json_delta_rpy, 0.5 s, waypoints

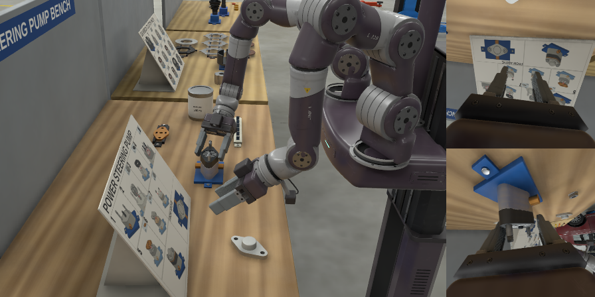R 458 -118 70, 26 73 -63, -94 33 0, 66. L 414 245 149, 75 -13 -65, 17 99 0, 52. Base. Camera 392 1104 729, 2 -89 -46, -100 -3 2

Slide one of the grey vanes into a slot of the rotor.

{"right": {"position": {"x": 2.1, "y": -42.2, "z": 26.9}, "rotation": {"roll": -1.0, "pitch": 0.1, "yaw": -8.5}}, "left": {"position": {"x": 0.9, "y": -0.2, "z": -0.5}}, "base": {"forward": -0.1, "left": 0.0, "turn_left": 0.0}}
